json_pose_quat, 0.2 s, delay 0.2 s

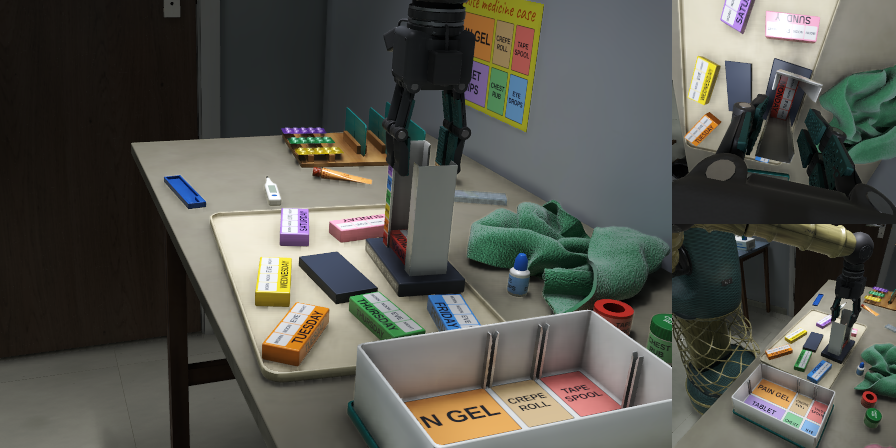R 787 59 157, 0 0 -100, 99 12 0, 51. Camera 555 -831 419, 14 92 -36, 99 -13 5
{"arm": {"position": [0.787, 0.059, 0.157], "rotation": [0.001, -0.664, -0.748, -0.001], "gripper": 0.051}}

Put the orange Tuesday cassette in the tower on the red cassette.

{"arm": {"position": [0.768, 0.043, 0.203], "rotation": [0.004, -0.682, -0.731, 0.001]}}
